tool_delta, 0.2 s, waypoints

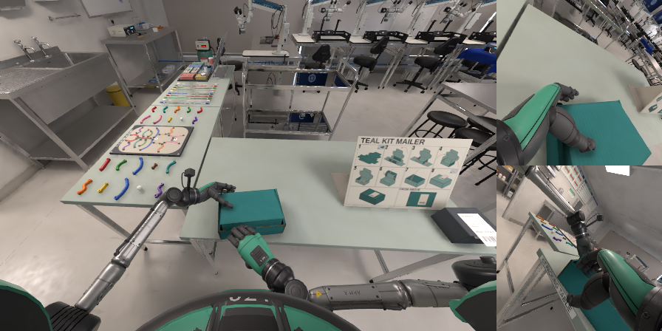R -33 563 175, -38 83 41, -55 -56 62, 57, tips 15 11 124, 21 83 125, 4 83 125, -12 84 122, -30 89 109. L -66 558 360, 90 40 -16, 0 -37 -93, 96, tips 15 8 123, 21 -106 124, 4 -106 125, -13 -107 122, -25 -91 107. Base. Head 0 45. Camera 1426, 0 73 69, 100 0 0

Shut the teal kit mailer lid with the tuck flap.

R477488456500499501501t500500500i500499500m500499500r500501500l502497500 L489504505507500516500t496499500i500501500m500500500r500501500l499491497 B500500500
